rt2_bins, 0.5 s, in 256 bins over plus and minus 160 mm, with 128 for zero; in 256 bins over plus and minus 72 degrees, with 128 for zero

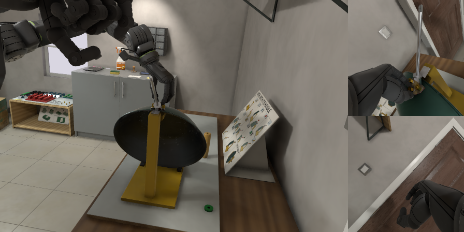R 602 -278 509, 64 0 -77, 77 0 64, 11, tips 14 23 91, 14 56 92, 5 36 62, -8 34 55, -17 33 50. L 566 215 317, 0 0 -100, -95 32 0, 7, tips 12 -28 105, 17 -49 106, 3 -46 104, -10 -44 103, -24 -45 92. Base. Camera 701 -531 538, -11 94 -33, 99 15 8

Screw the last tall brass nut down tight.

0 128 128 128 128 128 128 221 128 128 128 128 128 128 128 128 128 128 128 128 128 128 128 127 127 129 128 128 171 213 129 130 128 128 127 128 128 125 129 128 122 128 128 122 128 128 128 128
